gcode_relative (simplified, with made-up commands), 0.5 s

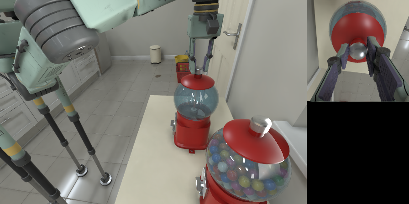R 744 214 334, 0 0 -100, -93 -36 0, 30. Base. Camera 786 -268 520, -34 75 -57, 93 37 -6

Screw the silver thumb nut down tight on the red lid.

G91 G1 X-0.2 Y-0.1 Z-0.6 A-0.3 B-0.1 C30.1 S43.5
